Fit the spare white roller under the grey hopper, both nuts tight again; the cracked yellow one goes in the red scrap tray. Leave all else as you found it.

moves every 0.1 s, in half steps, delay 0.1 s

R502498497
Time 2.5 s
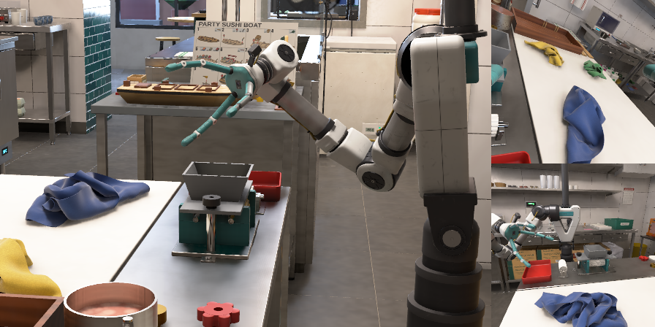C513 R476566668439527425423501564175t500404700i583548700m417548700e584609725

B499505500
B495517500
R501496494 B490533500
B486546500
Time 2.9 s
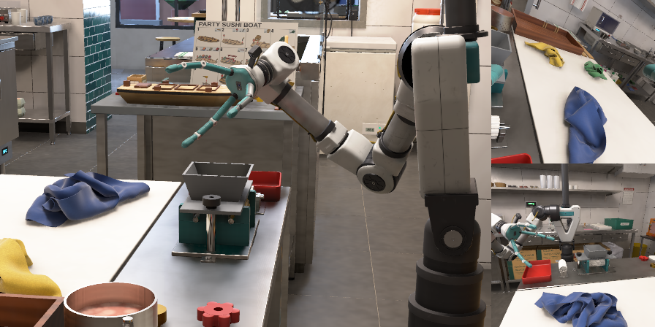C513 R476567665439526425423502564175t500404700i583548700m417548700e584609722

B486550500
B487545501
B490532501
B495514500
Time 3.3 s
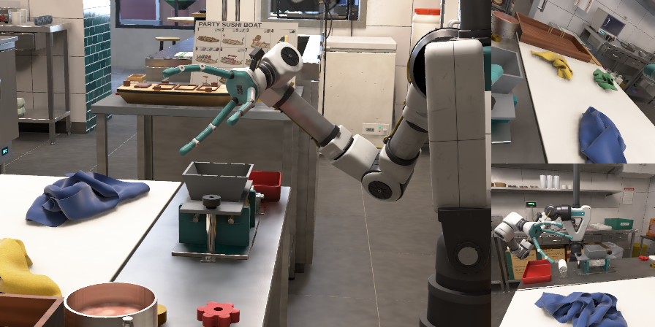C513 R476566640439527426423501564175t500404700i583548700m417548700e584609702

hold
hold
hold
hold
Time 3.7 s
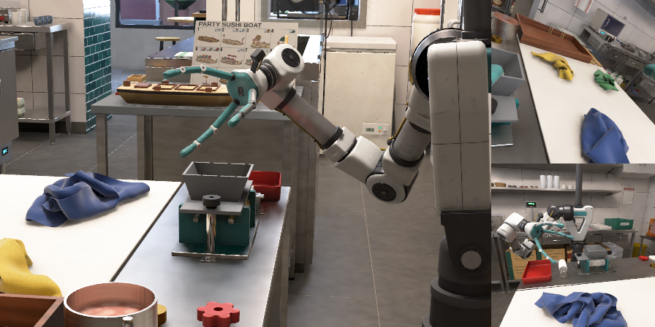C513 R477567642439526425423502564175t500404700i583548700m417548700e586609699

hold
hold
hold
hold
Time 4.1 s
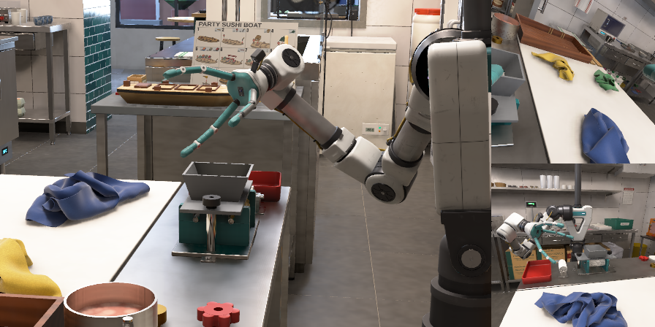C513 R477566641439527425423502564175t500404700i583548700m417548700e585609699

hold
hold
R506496494497504489500t500505500i496498500m504498500
R509494489492508477500t500510500i491495500m509495500
R513492484486514463500t500512500i490494500m510494500
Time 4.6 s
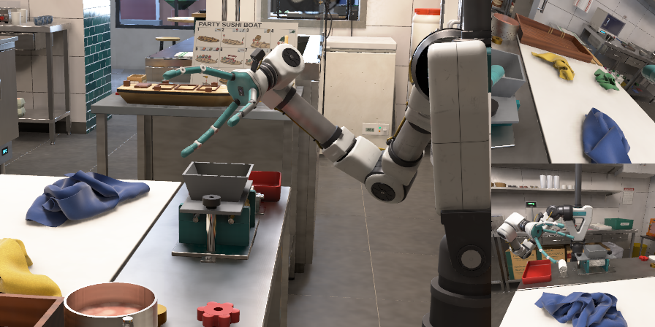C513 R477566641439528426424504564173t500407700i580546700m420546700e585609699

R515492481483520456500t500511500i491494500m509494500
R516492479481524451500t500511500i491495500m509495500
R517490477481526448500t500511500i490495500m510495500
R517490477480528445500t500511500i490495500m510495500
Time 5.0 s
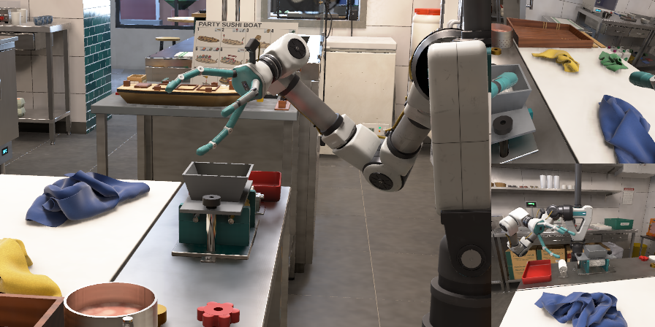C513 R479566639439537430436529571142t500423700i567539700m433539700e585603704

R519492478480530445500t500511500i491494500m509494500e478458531
R519492478479532447500t500511500i491494500m509494500
R519490478480534450500t500511500i490494500m510494500
R517490477480536450500t500511500i490495500m510495500
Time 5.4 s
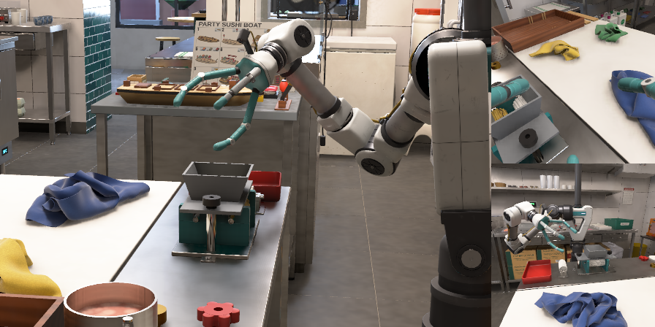C513 R482566636440548435462554575113t500438700i555531700m445531700e581596710

R517490477481538451500t500511500i490495500m510495500
R518490476481540453500t500511500i490494500m510494500
R518490476481540453500t500512500i490494500m510494500
R518490476481542455500t500512500i490494500m510494500
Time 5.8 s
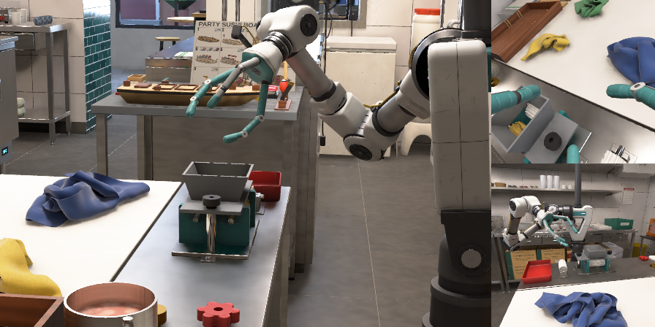C513 R485565633442558443496568573083t500453700i542524700m458524700e574588714

R517492477481544455500t500512500i490494500m510494500
R517492477483546456500t500512500i489494500m511494500
R518492476482546458500t500513500i489494500m511494500
R518492476483548461500t500513500i489494500m511494500e440468489
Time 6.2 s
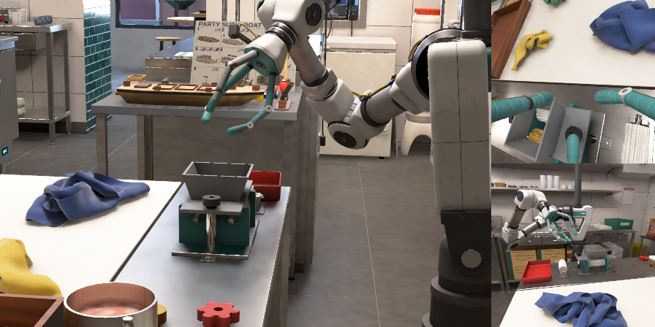C513 R488565630445567451532572562052t500469700i529517700m471517700e565581715

R516492475485548462500t500513500i489493500m511494500e438466488
R518492476486550463500t500512500i489493500m511493500e446446498
R516490475485552464500t500506500i490494500m510494500e457424511
R518490476486554467500t500504500i495497500m505497500e468410517
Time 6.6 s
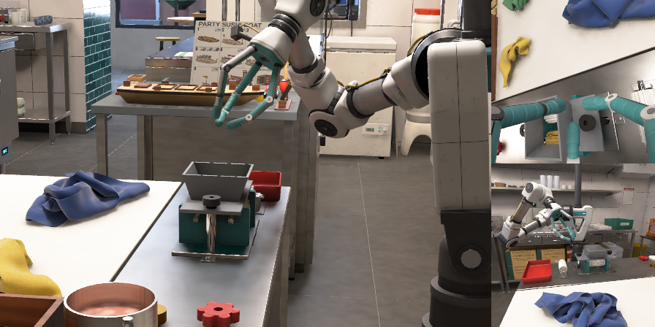C513 R491565627448575460562566543019t500486700i515508700m485509700e554574713

R518492476486554467500t500504499i496498499m504498499e472406517
R518492476487556470500t500502500i499499500e471406511
R518492476487556470500m501499500e472406505
R518492476488558473500t500499500e470408500
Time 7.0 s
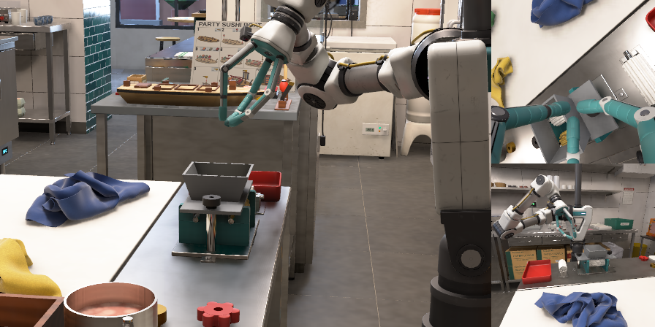C513 R494564624451582470583555515010t500489700i510506700m490506699e547558715

R516494475488558473500e474406497
R516494475489558475500e476408494
R515494476489560478500e472418484
R517492477490560481500e476418482
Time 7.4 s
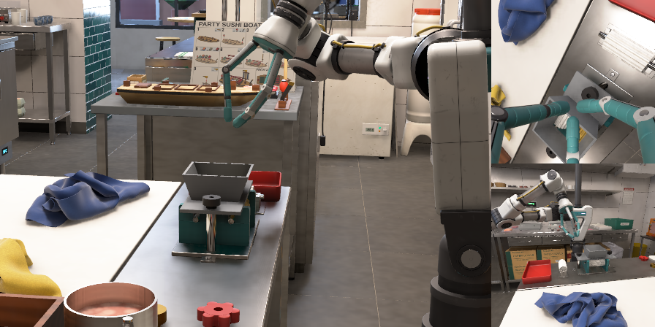C513 R497564621456587480589541482010t500489699i510505700m490506700e541542713

R517494477494558483500e477418480
R514494478494550485500e486420481
R512494482495542488500e487442482
R509496489497528494500
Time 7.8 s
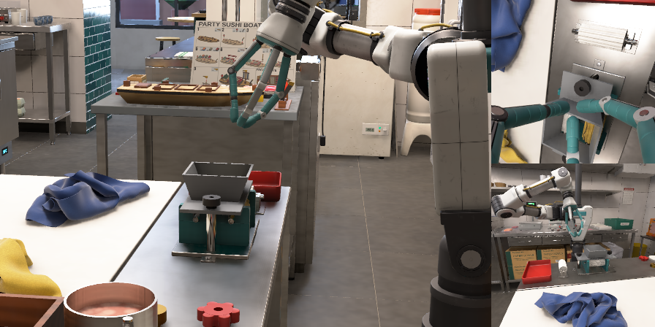C513 R500563619459591490582532452010t500489699i510505700m490506700e535527709

hold
hold
hold
hold
hold
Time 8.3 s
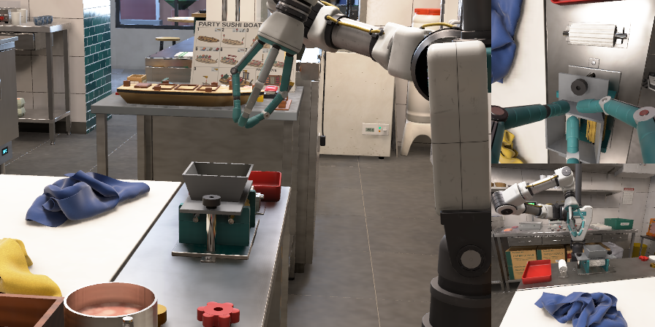C513 R500563618461592493578529445010t500489699i510505700m490506700e534523707

hold
R503496495
R502496492
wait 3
R497504496495512493500
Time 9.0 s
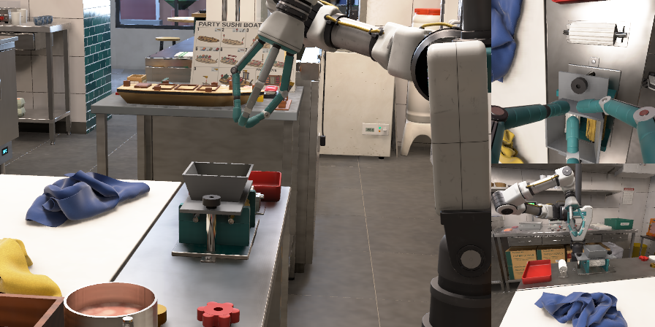C513 R500563617461592493578529445010t500489699i510505700m490506700e533523706

R491510495490530485500e502496501
R481522497482558474500e498488495
R471532495480584466500e488492489
R464544494479608459500e472506476
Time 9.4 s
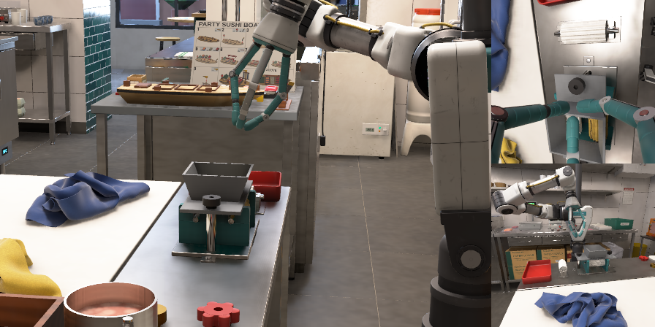C513 R499565617466594494571521433010t500489699i510505700m490506700e533522705

R461550492482622454500e469498469
R463558493488620456500e473498471
R466558495495606463500e475504475
R479558497499572477500
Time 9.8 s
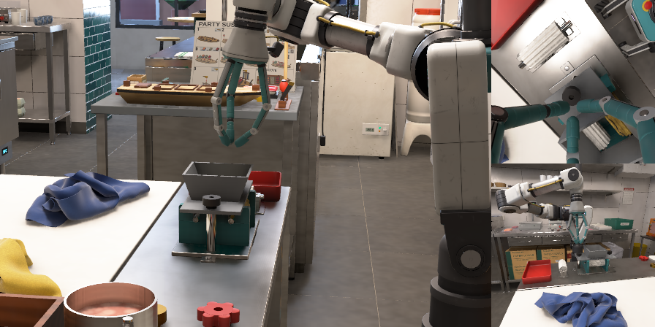C513 R495573617489599498517500402010t500489699i510505700m490506700e528521700

R489552499501540487500
R499534497
R501516498500504500500
R502504497
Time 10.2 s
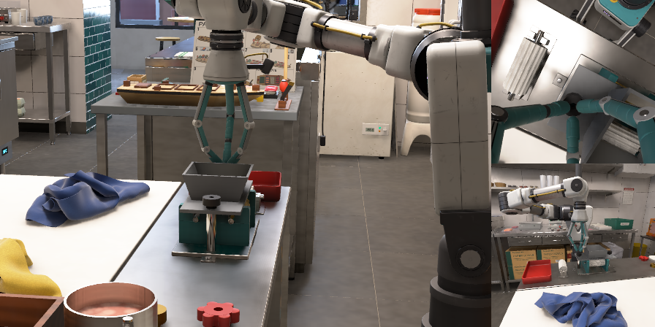C513 R492582617501600500485500401010t500489699i510505700m490506700e525524698

hold
hold
hold
R501508498
R501520498
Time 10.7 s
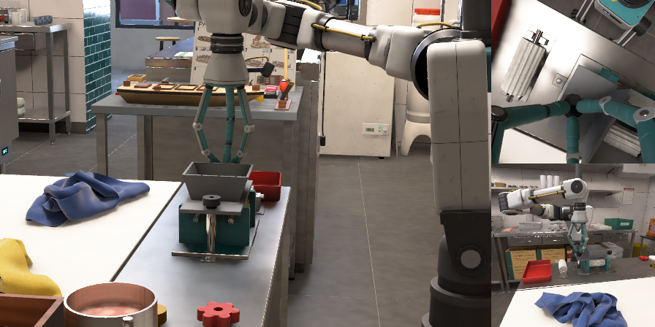C513 R492583617500600500485500401010t500489699i510505700m490506700e525524698

R503522499
R502516497500492500500
R501514498500452500500i500501500
R501514498501404498500
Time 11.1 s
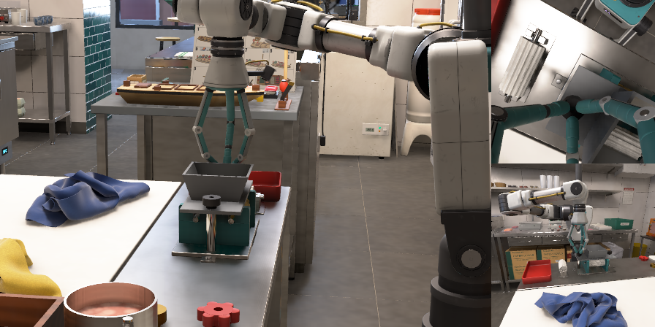C513 R492585617500600500487500401010t500489699i510505699m489505699e525525698

R501514498503366499500m501501501
R501514498503352499500i499500500m502501500
R501514498502348501500
R501514498500346500500e503518506
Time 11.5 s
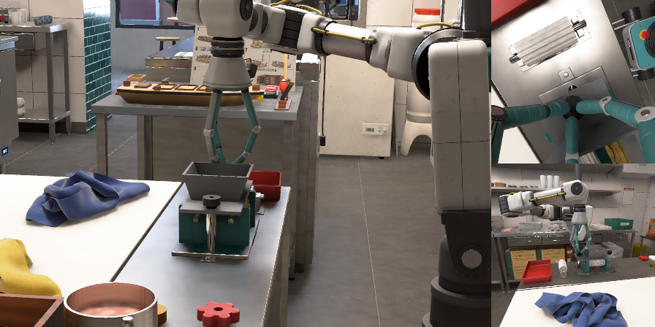C513 R492585617500600500556500417010t500489699i510505699m489505699e524527698

R501514498501346498500
R502514497501346498500
R502514497501346498500
R502514497500346500500
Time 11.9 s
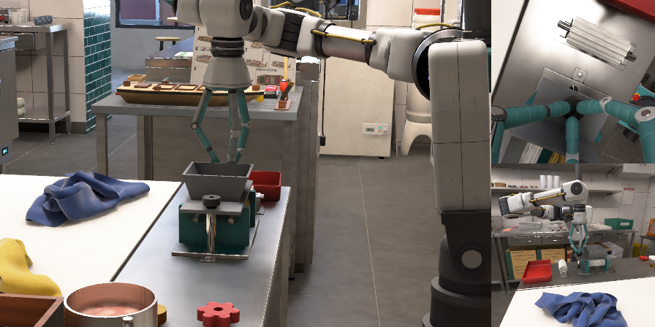C513 R492585617500600500600500490010t500489699i510506699m490505699e524529698

R502514497500346500500
R502514497502346501500
R502514497503346499500
R502514497503346499500e504494505
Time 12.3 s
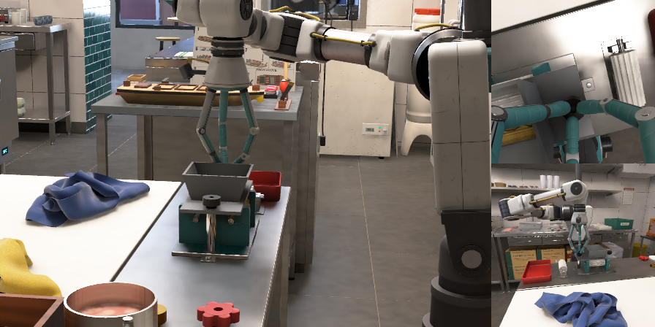C513 R492585617499600500571501570010t500490699i510506699m490505698e524531698

R502514497501346498500e509486509
R501514498501346498500e509490509
R501514498500346500500e507506508
R501514498500346500500
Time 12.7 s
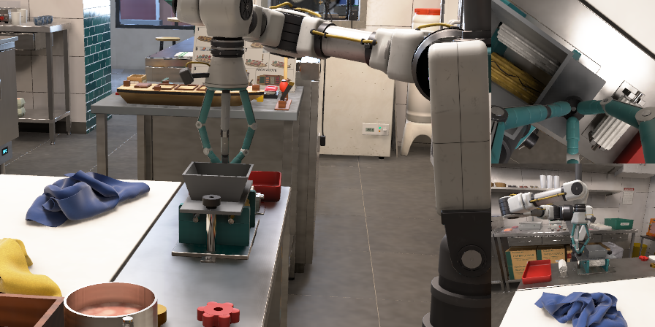C513 R492585617500600500491500600010t500490699i510507699m490505698e524529697

R501514498500346500500
R501514498501346498500
R501514498503346499500
R501514498503346499500e503510506
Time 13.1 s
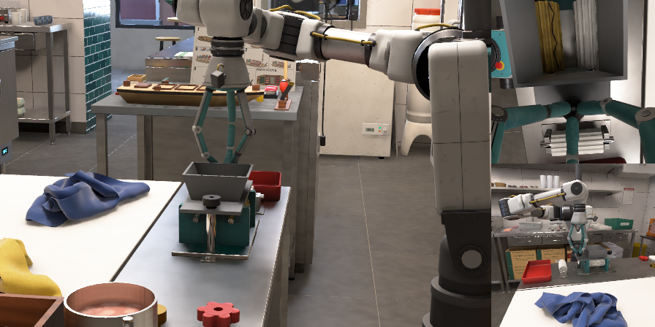C513 R492585617500600500417500556009t500490699i509507699m489505698e524531697

R501516498500346500500e509490509
R501516498500346500500e508490507
R501516498500346500500e506502506
R501516498501354498500e503514504
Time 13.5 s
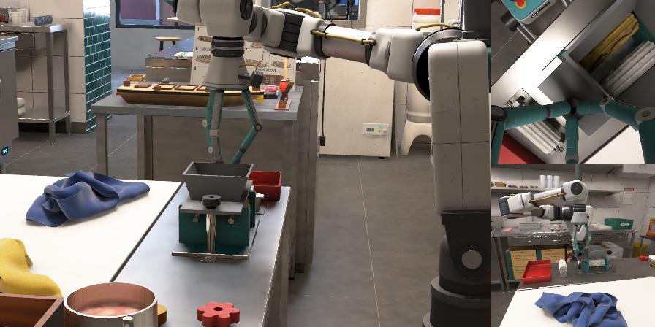C513 R492585617499600500404499472009t500490698i509506698m489505698e524529698

R501516498501394498500
R501514498
R501502498
R501490498500502500500
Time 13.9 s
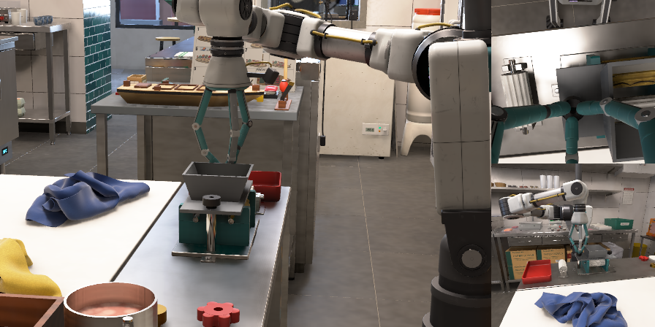C513 R492585617500600500434500425009t500490699i509506698m489505698e524530697

R501488498500548500500
R502488497500596500500m501500500
R504492497500634500500i501500501m499500501
R502496497500648500500e506486506
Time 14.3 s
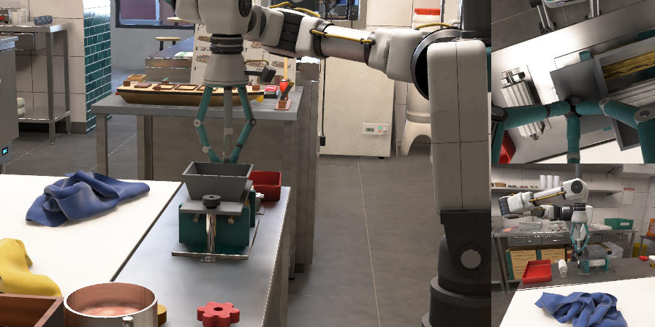C513 R492583617500600500414500449009t500489699i509506699m491506699e524529697

R501498498500654500500
R501498498500654500500
R502498497500656500500
R502500497500654500500e507484504
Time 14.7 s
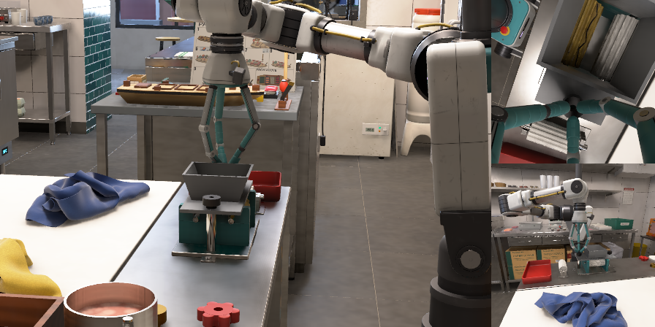C513 R492583617500600500406500534010t500489699i510506700m490506700e524526698

R502498497500654500500
R501498498500654500500
R503498499500656500500
R501500498500656500500e507484504
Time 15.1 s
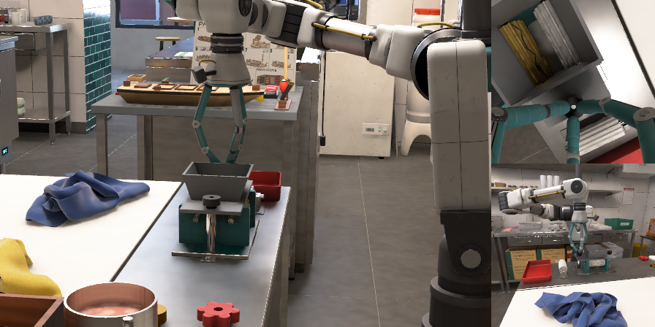C513 R492583617500600500468500595010t500489699i510506700m490506700e525523698

R502498497500654500500
R502498497500654500500
R502498497500654500500e508478502
R501500498500654500500
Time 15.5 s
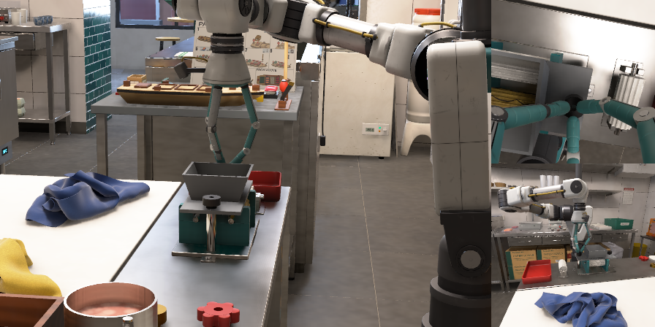C513 R492583617500600500554500584010t500489699i510506700m490506700e526520698

R501498498500654500500
R502498497500654500500
R501498498500656500500
R502498497501656498500e507474499
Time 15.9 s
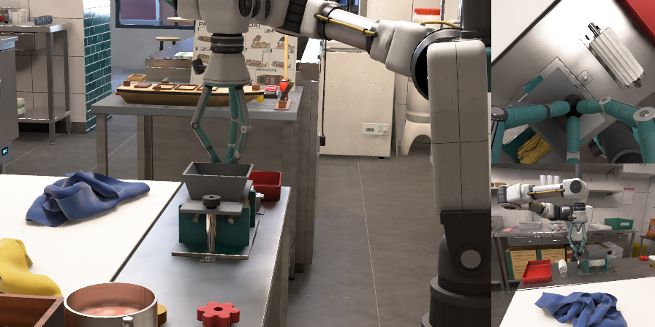C513 R492583617500600500599500511010t500489699i510506700m490506700e527517698

R502498497500654500500
R501498498500654500500
R502498497500654500500
R501498498500654500500
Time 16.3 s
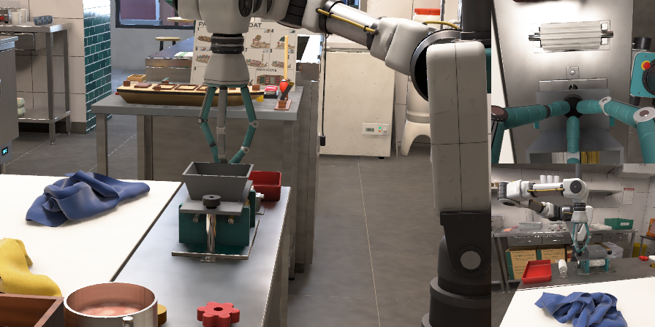C513 R492583617500600500571500429010t500489699i510506700m490506700e528512698

R502498497500654500500e511474501
R502498497500646500500
R504498497500606500500
R501498498500558500500
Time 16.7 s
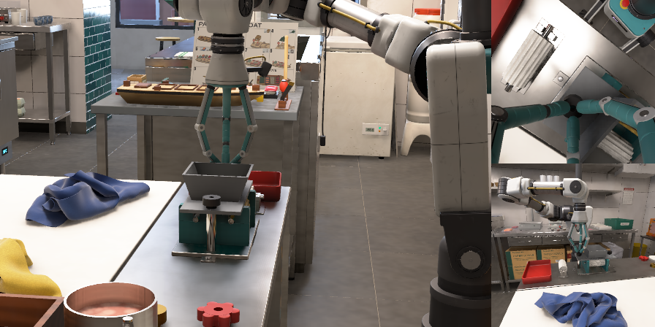C513 R492583617500600500492500400010t500489699i510506700m490506700e529508697

hold
hold
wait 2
R502508497
R502518497
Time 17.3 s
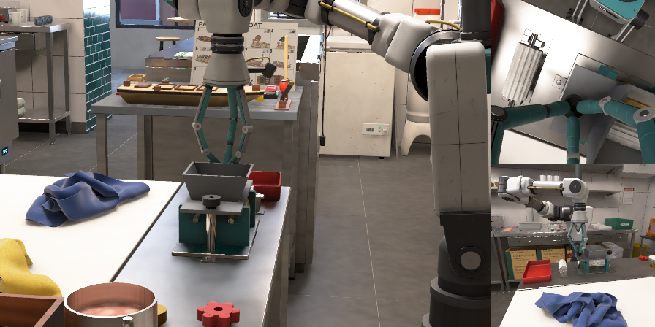C513 R492583617500600500476500403010t500489699i510506700m490506700e530507697

R502520497
R501516498500492500500
R503516499501450498500
R501516498501402498500
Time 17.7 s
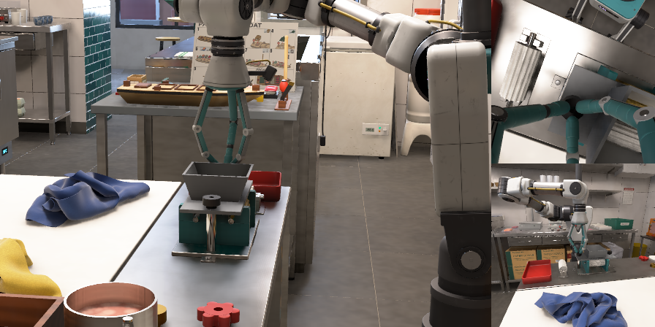C513 R492584617499600500477500403010t500489699i510505699m490505699e529507697

R501516498501366498500i501501501e494528506
R501516498500350500500m501502501
R501516498500346500500
R501516498502344501500t500499501
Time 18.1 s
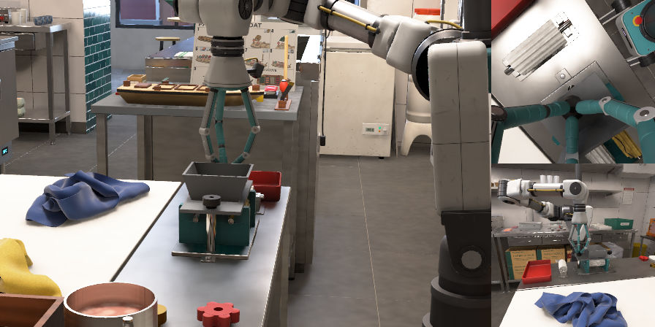C513 R493584617500600500539500408010t500489699i509505699m490505699e529510698

R501516498503344499500m501503501
R501516498503344499500
R501516498501346498500i501502501e496532507
R501516498500346500500e499526506
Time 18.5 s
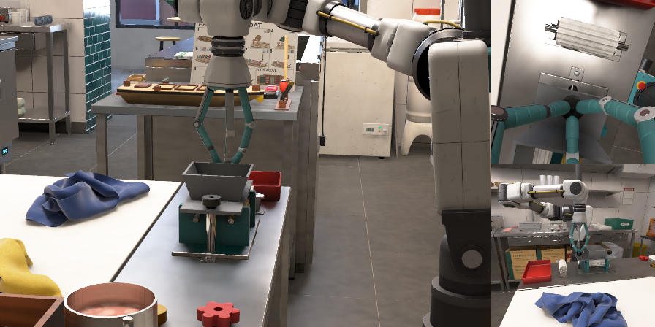C513 R493584617500600500596500472009t500489699i510505699m490505699e527515698

R501516498500344500500m501503501
R502516497500344500500i501501502
R502516497501344498500t500498502
R501516498503344499500t500497502i500501502m500503502
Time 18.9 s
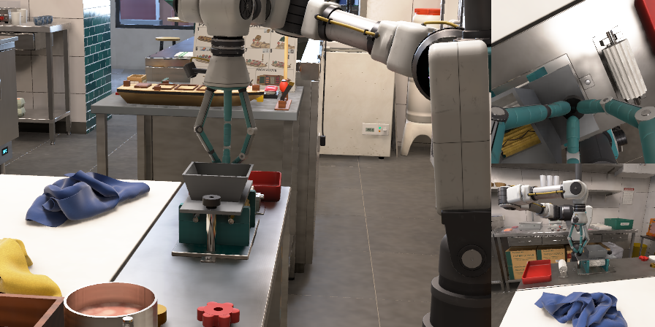C513 R492584617500600500582501557009t500490699i510506699m491505699e527518698

R502516497502344501500e498524503
R501516498500344500500
R501518498501344498500t500496501
R501518498501344498500t500495501i501499501
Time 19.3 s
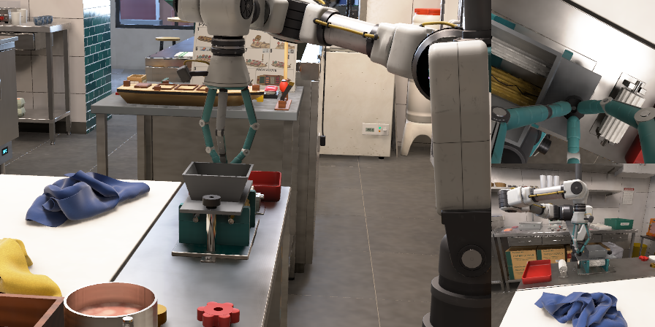C513 R492584617499600500507500600009t500491700i510507700m490506699e526521698

R501518498501344498500
R501518498500346500500t500495501e502526508
R502518497501346498500e500522504
R502518497501344498500e500522504
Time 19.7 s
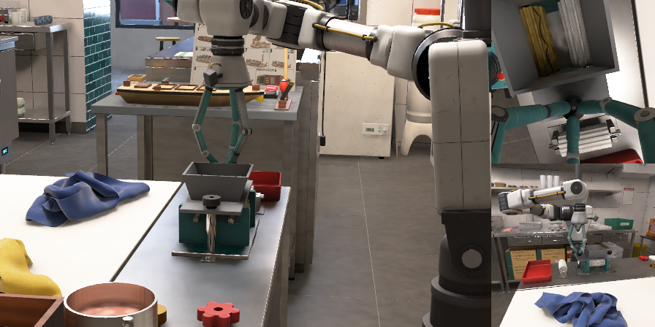C513 R492584617499600500427500568010t500489699i510506699m490505699e525524698

R502518497501344498500i501499502e500526504
R502518497501344498500t500495502e500526504
R502518497501344498500e500526504
R504518497501352498500e502522505
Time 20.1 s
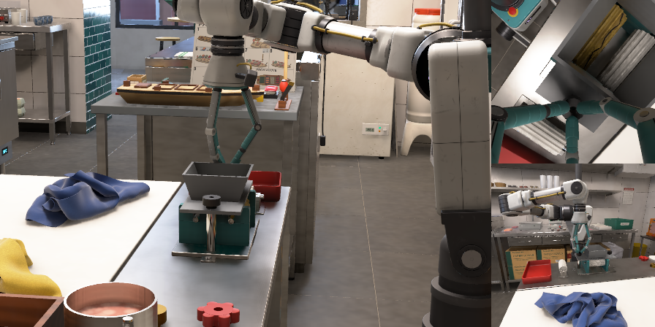C513 R492584617499600500401499487010t500488699i509506699m490505699e525526698

R503518499501394498500i503498501m501505501e502522505
R503516499501442498500t500496501
R503504499
R501492498501502498500m500505501
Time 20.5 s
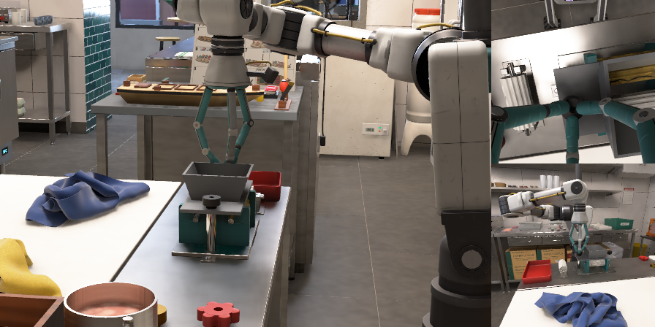C513 R492584617499600500430499428010t500488700i509506699m490505699e524528698

R503490499500548500500i504498501
R504492497500598500500t500498501i503499501
R504494497500634500500t500503500i499501500m499498500e510484508
R502496497500650500500t500504499i498501499m500497499
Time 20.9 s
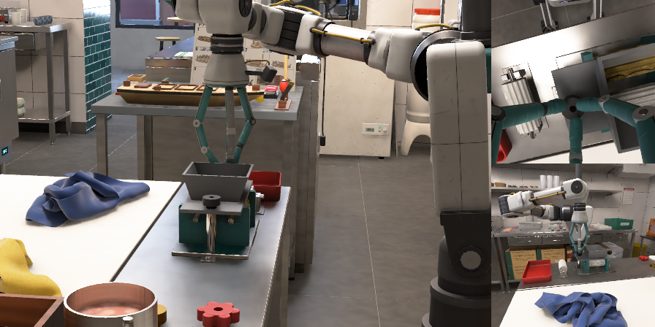C513 R492583617500600500417500444015t500484701i512504700m491510700e524527698

R501498498500654500500i498501499m500497499
R501498498500654500500
R501498498500654500500e507484504
R501498498500654500500
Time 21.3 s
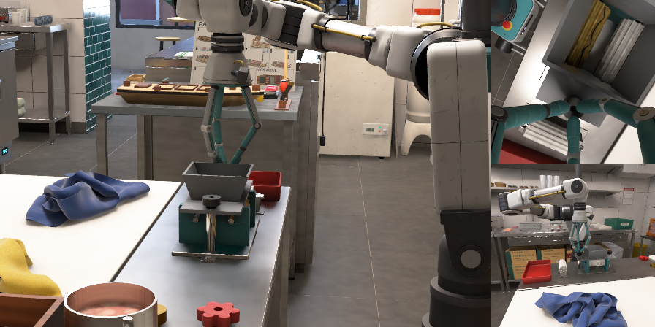C513 R492583617500600500404500527010t500488700i510505700m490506699e525524698

R502498497500656500500
R502500497500656500500
R502500497500656500500e506480501
R502498497500654500500
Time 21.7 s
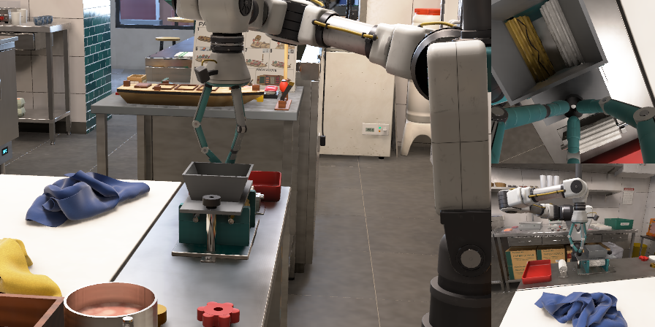C513 R492583617500600500461500592010t500488700i510505700m490506699e526521698

R502498497500654500500
R501498498500654500500
R501500498500656500500e510480506
R501498498500656500500
